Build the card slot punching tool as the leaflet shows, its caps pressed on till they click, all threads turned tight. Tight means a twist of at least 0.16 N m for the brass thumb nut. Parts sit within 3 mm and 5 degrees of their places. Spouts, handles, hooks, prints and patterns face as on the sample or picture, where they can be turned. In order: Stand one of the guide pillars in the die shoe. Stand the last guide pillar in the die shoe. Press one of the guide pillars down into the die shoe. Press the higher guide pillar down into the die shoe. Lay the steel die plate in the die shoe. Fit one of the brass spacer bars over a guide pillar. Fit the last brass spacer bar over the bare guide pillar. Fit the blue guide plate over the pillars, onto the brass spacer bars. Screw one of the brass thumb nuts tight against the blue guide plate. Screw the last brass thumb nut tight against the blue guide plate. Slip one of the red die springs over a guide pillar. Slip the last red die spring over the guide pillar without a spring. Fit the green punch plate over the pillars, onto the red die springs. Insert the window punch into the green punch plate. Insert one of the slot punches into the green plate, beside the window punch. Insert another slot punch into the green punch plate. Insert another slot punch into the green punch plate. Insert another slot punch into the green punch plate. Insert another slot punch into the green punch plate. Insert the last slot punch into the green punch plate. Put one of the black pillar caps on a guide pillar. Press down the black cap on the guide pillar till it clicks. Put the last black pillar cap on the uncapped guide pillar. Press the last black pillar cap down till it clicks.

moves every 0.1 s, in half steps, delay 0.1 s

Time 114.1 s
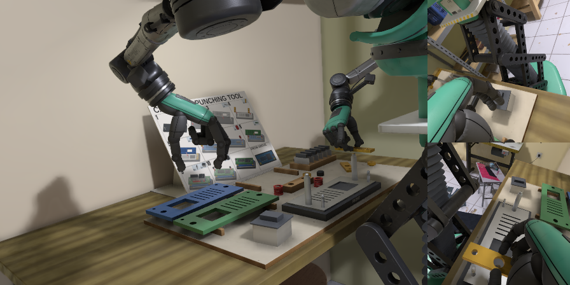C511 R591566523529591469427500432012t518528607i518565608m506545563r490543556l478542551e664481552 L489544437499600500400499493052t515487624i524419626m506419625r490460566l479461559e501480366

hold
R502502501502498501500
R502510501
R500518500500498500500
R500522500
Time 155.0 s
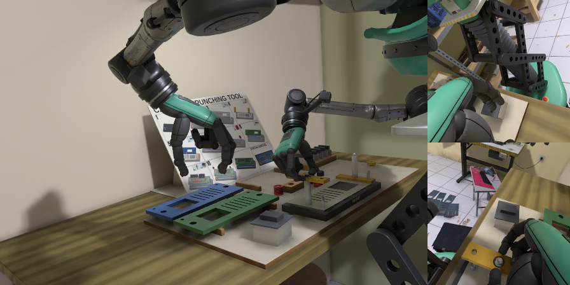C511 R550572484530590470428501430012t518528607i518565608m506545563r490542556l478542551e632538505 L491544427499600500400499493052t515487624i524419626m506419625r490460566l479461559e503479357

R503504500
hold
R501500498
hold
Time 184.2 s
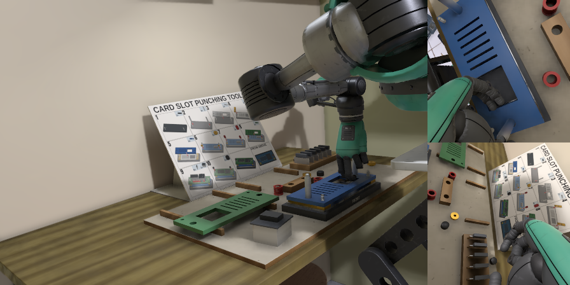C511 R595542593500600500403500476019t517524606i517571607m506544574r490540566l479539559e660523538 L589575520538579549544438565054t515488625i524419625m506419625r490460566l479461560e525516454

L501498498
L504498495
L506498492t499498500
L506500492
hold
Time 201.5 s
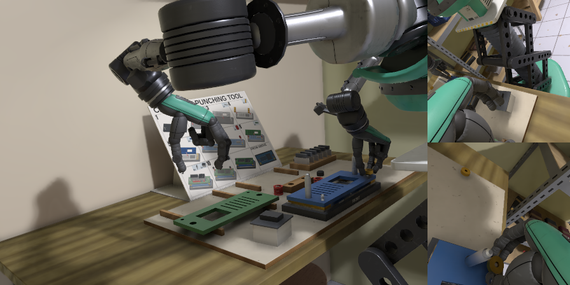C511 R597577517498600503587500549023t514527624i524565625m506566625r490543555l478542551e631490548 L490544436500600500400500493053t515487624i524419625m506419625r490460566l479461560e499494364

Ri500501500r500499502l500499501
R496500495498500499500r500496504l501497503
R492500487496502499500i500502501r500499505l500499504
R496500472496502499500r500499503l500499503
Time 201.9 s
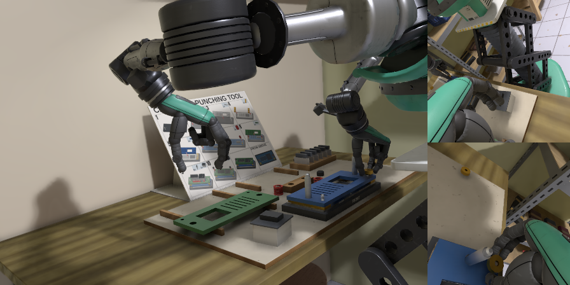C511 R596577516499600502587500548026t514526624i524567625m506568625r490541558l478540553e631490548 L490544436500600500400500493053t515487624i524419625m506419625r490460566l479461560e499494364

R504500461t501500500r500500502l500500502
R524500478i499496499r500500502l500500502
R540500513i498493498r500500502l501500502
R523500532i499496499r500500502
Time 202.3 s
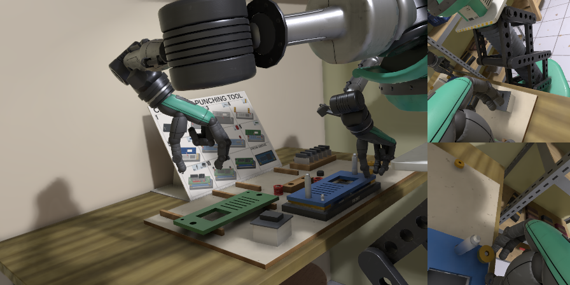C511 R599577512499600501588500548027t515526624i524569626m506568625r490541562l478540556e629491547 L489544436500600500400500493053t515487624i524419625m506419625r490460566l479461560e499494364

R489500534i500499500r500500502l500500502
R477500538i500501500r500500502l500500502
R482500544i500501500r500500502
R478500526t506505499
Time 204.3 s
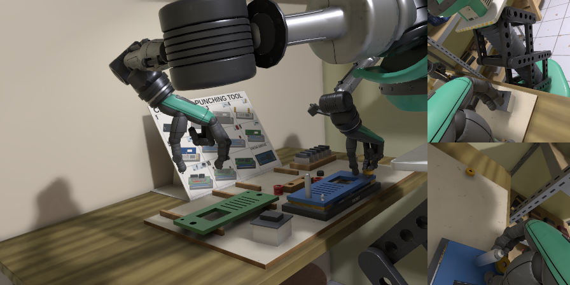C511 R594578518499600501588500548028t517527624i523568625m507572626r490540566l479539560e630490547 L490544436500600500400500493053t515487624i524419625m506419625r490460566l479461560e499494364

R517500450m500494499
R528500476
R539500514i499493499m500499500
R522500534m500501500e538484506
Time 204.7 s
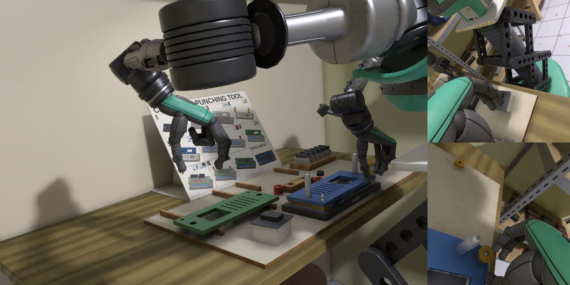C511 R599577512499600501588500548027t515526624i524569625m506567625r490540566l479539560e629492547 L489544436500600500400500493053t515487624i524419625m506419625r490460566l479461560e499494364

R490500533i500499500
R478500536
R483500542t505502500
R478500526
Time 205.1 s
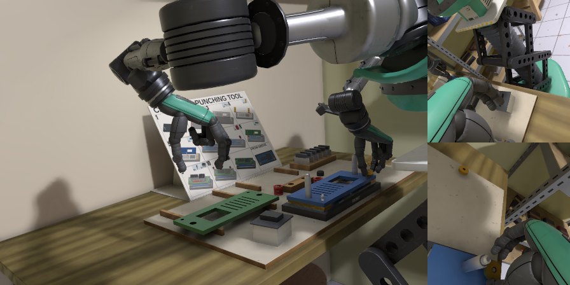C511 R598577520499600500588501548032t513520625i523567625m507568625r490540566l479539560e635489548 L489544436500600500400500493053t515487624i524419625m506419625r490460566l479461560e499494364

R465500494t505507499i500501500
R477500470t501503499
R505498464t499501500
R519498454t498499500
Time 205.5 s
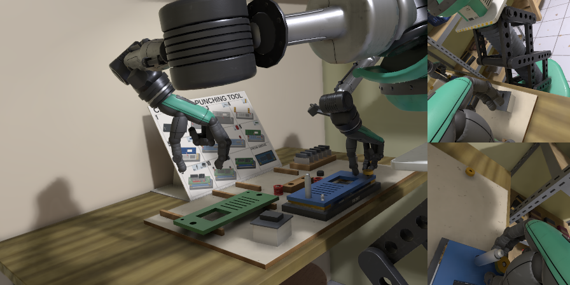C511 R594578518499600501588500548028t516527624i523568625m507572626r490540566l479539560e630490547 L490544436500600500400500493053t515487624i524419625m506419625r490460566l479461560e499494364

R517500450m499495499
R528500476m499496499
R539498514i499493499m500499500
R522498534
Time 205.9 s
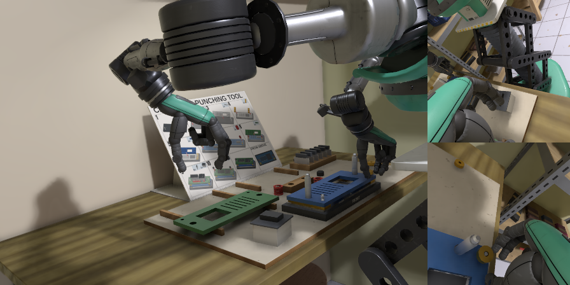C511 R600577512499600501588500548027t515526624i524569625m506567625r490540566l479539560e629492547 L489544436500600500400500493053t515487624i524419625m506419625r490460566l479461560e499494364

R490500533i500499500
R478502536m500501500
R483500542t505502500e509486502
R476500525t506506500i500501500
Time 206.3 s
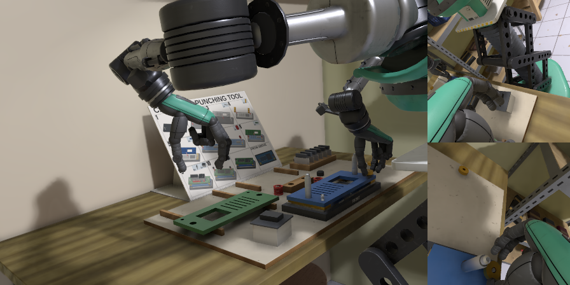C511 R599577519499600500588501548032t511520624i523567625m506568625r490540566l479539560e634490548 L490544436500600500400500493053t515487624i524419625m506419625r490460566l479461560e499494364

R464500495t505508500
R479500472t502504500
R506498462t499500500
R519498454
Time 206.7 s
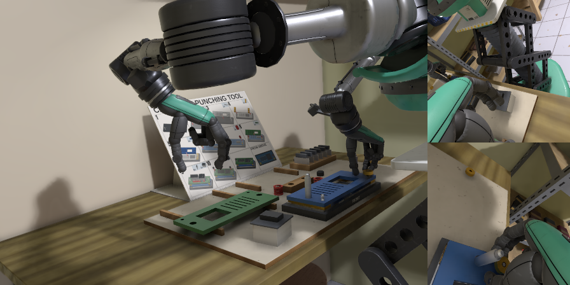C511 R594577518499600501588500548028t517527624i523568625m507572626r490540566l479539560e630490547 L490544436500600500400500493053t515487624i524419625m506419625r490460566l479461560e499494364

R516500452m499495499
R527500478
R540500513i499493499m500499500
R523500532
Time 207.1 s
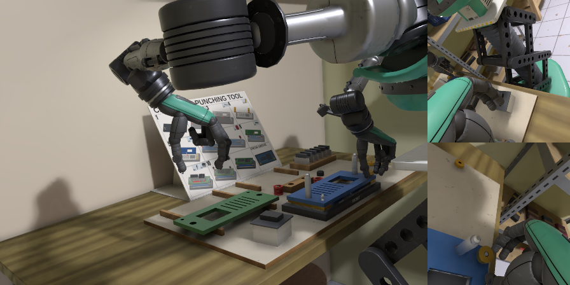C511 R599577512499600501588500548027t515526624i524569625m506568625r490540566l479539560e629491547 L489544436500600500400500493053t515487624i524419625m506419625r490460566l479461560e499494364

R490500533i500499500
R478500536
R482498544t505502500
R476500525t506505500e488490499
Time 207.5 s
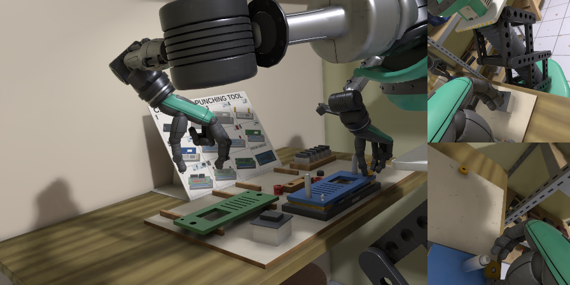C511 R599578519499600500588501548032t511520625i523567625m506568625r490540566l479539560e634490548 L490544436500600500400500493053t515487624i524419625m506419625r490460566l479461560e499494364

R464500495t505508499i500501500
R478500473t501503499
R506498462
R519498454t499499500
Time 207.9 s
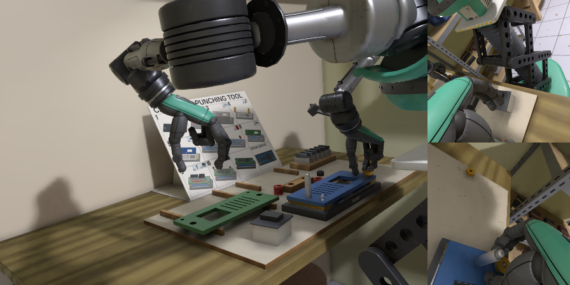C511 R594578518499600501588500548028t516527624i523568625m507572626r490540566l479539560e630489547 L490544436500600500400500493053t515487624i524419625m506419625r490460566l479461560e499494364

R517500450
R528500476m500497499
R540500513i499493500m500499500
R522498534
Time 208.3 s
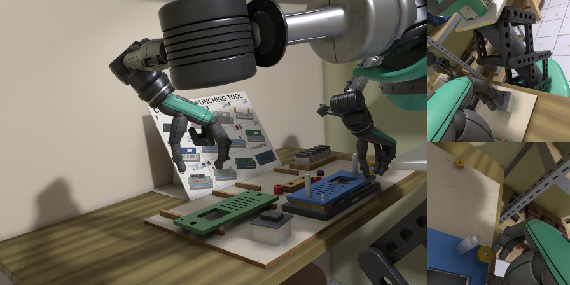C511 R599578512499600501588501548027t516526624i524569625m506567625r490540566l479539560e629491547 L489544436500600500400500493053t515487624i524419625m506419625r490460566l479461560e499494364

R490500533i500499500m500501500
R478500536
R483500542i500501500
R476500525t505506500
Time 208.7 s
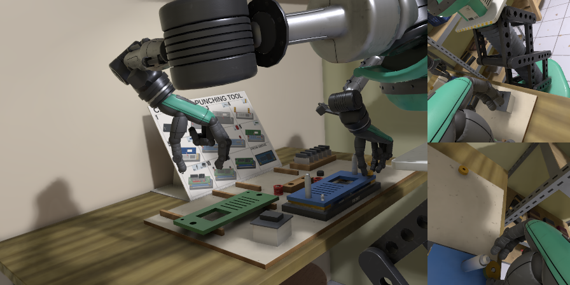C511 R599577519499600500588501548032t512520625i523567625m506568625r490540566l479539560e634489548 L490544436500600500400500493053t515487624i524419625m506419625r490460566l479461560e499494364

R465500496t504508500
R482500477t501504500
R512498474t499500500
R522498481m500498500
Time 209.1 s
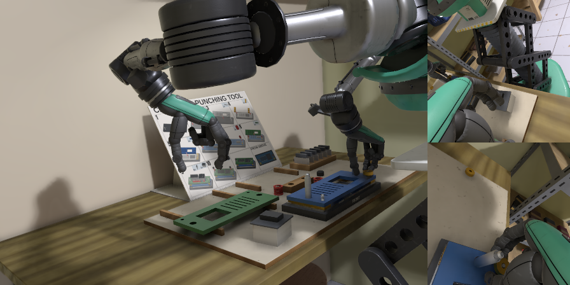C511 R595578518499600501588500548026t516527625i523568626m507570626r490540566l479539560e630490547 L489544436500600500400500493053t515487624i524419625m506419625r490460566l479461560e499494364

hold
Rt500499500
R500500500
hold
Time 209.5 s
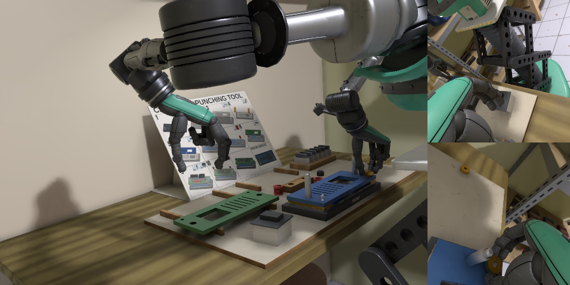C511 R597577517499600501588501548027t515526625i523568626m506568625r490540566l479539560e632490548 L490544436500600500400500493053t515487624i524419625m506419625r490460566l479461560e499494364

R496500495
R494500488e482498497
R498500473
R504500461
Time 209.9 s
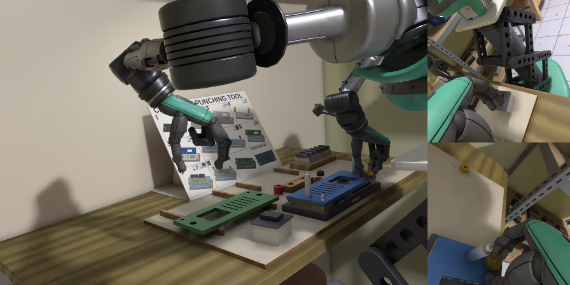C511 R596578515499600501588500548028t515526625i524570626m506568626r490540566l479539560e630490547 L490544436500600500400500493053t515487624i524419625m506419625r490460566l479461560e499494364

R523500480
R539498514i499493499
R523498532i500496499
R490500533i500499500
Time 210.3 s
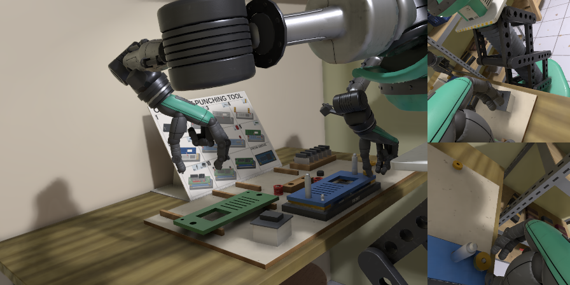C511 R601577514499600501588501548027t515526624i523567626m506568626r490540566l479539560e632490548 L489544436500600500400500493053t515487624i524419625m506419625r490460566l479461560e499494364

R478500536i500501500
R482500544t504502500
R476500525t506506500
R465500494t504508499
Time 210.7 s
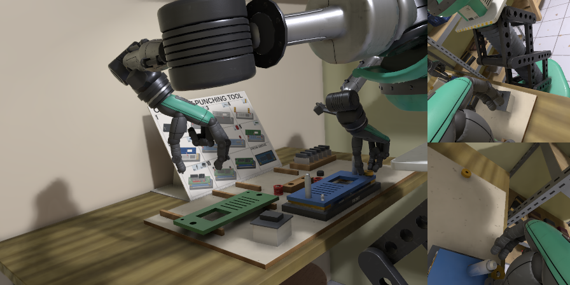C511 R597578521499600500588501548029t515524625i523568626m506568626r490540566l479539560e634489548 L489544436500600500400500493053t515487624i524419625m506419625r490460566l479461560e499494364

R479500472t501503499
R505498464t499500500
R516498455
R516500452m499495498e482506497
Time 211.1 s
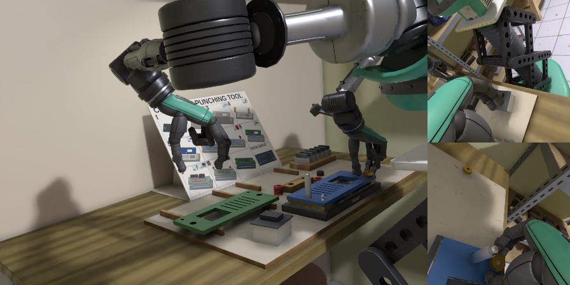C511 R595577516499600501588500548029t516527624i524569626m507571626r490540566l479539560e630490547 L490544436500600500400500493053t515487624i524419625m506419625r490460566l479461560e499494364

R528500476e504498501
R540500513i499493499
R523500532m500501500
R490500533i500499500
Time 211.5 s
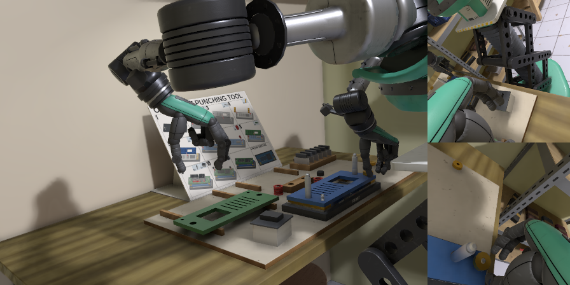C511 R601578514499600501588501548026t515526625i523568625m506567625r490540566l479539560e632490548 L489544436500600500400501493053t515487624i524419625m506419625r490460566l479461560e499494364

R478498536
R482500544t505502500i500501500
R476500525
R465500494t505507499
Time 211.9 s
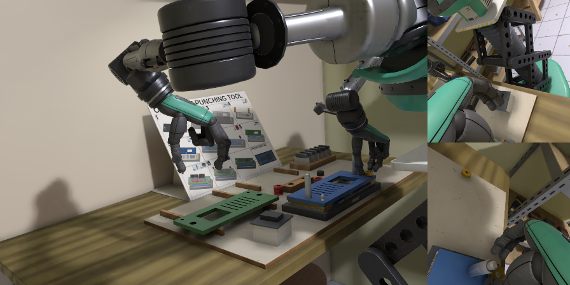C511 R598577521499600500588501548031t514522625i523568625m506568625r490540566l479539560e635488548 L489544436500600500400500493053t515487624i524419625m506419625r490460566l479461560e499494364

R479500472t501503499
R505500464t499501500
R519498454t499499500m500497500
R517498450t499499500m500494499
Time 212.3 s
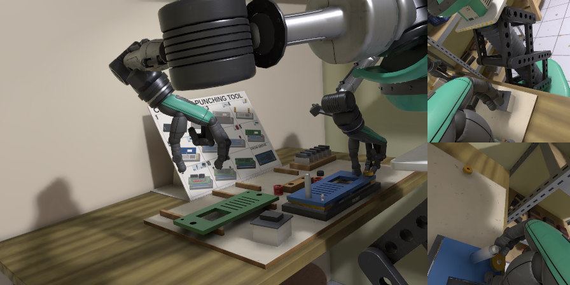C511 R595578516499600501588500548029t516527624i524569626m507572626r490540566l479539560e629490547 L489544436500600500400500493053t515487624i524419625m506419625r490460566l479461560e499494364

R528500476i499496499
R540500513i499492499m500499500
R523500532m500501500e538484506
R490500533i500499500
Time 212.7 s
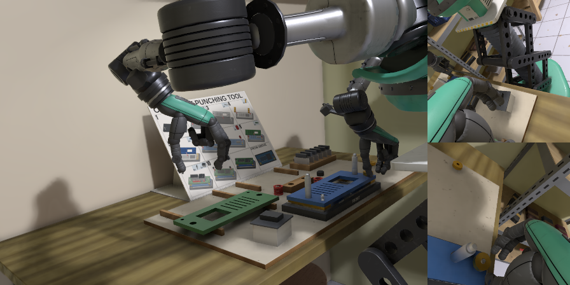C511 R602578514499600501588501548026t515526624i524567625m507567625r490540566l479539560e632490548 L489544436500600500400501493053t515487624i524419625m506419625r490460566l479461560e499494364

R478500536i500501500
R483500542
R475500526t509505500
R463502500t511509500
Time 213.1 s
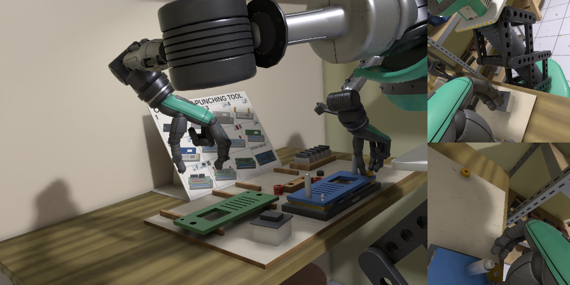C511 R598577521499600501588501548033t511520625i524568625m507568625r490540566l479539560e635488548 L489544436500600500400500493053t515487624i524419625m506419625r490460566l479461560e499494364

R480500477t504505500
R512498474500500500500t499501500
R522498481t498499500
R514500491t498499500m499497500
